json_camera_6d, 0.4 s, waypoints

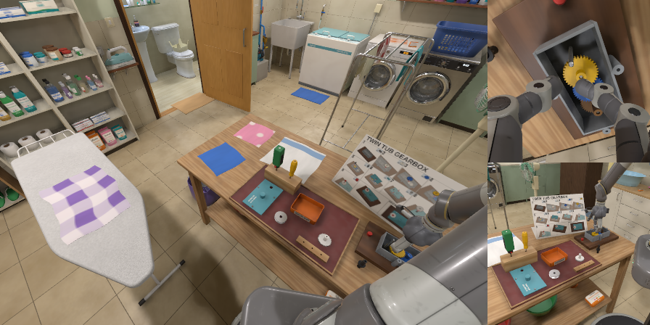R 603 322 766, 0 70 71, 93 -25 25, 15, tips 0 -20 176, 30 125 157, 0 18 178, -30 125 157. Base. Camera 1680, 0 -70 -71
{"arm": {"position": [0.603, 0.322, 0.766], "rotation": [-0.357, -0.663, 0.658, 0.934, -0.253, 0.252], "gripper": 0.015, "thumb": [0.000, -0.020, 0.176], "index": [0.030, 0.125, 0.157], "middle": [0.000, 0.018, 0.178], "ring": [-0.030, 0.125, 0.157]}, "base": [0.000, 0.000, 0.000]}

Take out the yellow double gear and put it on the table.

{"arm": {"position": [0.621, 0.324, 0.773], "rotation": [-0.246, -0.690, 0.681, 0.969, -0.168, 0.180], "gripper": 0.015, "thumb": [0.000, -0.021, 0.176], "index": [0.030, 0.124, 0.157], "middle": [0.000, 0.019, 0.178], "ring": [-0.030, 0.126, 0.155]}, "base": [0.000, 0.000, -0.001]}
